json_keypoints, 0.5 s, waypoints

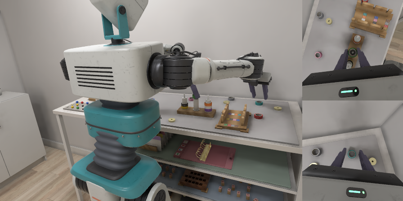R 735 -419 59, 48 -13 -87, -26 -96 0, 52. L 493 -135 118, 17 -29 -94, -87 -50 0, 36. Base. Camera -515 -503 476, 79 52 -33, 52 -85 -9
{"right": {"points": [676.5, -403.7, 163.2, 744.0, -384.7, 59.4, 725.0, -454.2, 59.4]}, "left": {"points": [473.0, -99.3, 230.7, 469.2, -148.5, 117.8, 517.7, -120.6, 117.9]}, "base": [0.0, 0.0, 0.000]}

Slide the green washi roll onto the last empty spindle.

{"right": {"points": [676.6, -403.5, 163.1, 744.0, -384.6, 59.2, 725.1, -454.1, 59.3]}, "left": {"points": [473.6, -97.9, 199.0, 470.5, -146.7, 86.0, 517.6, -119.5, 86.1]}}
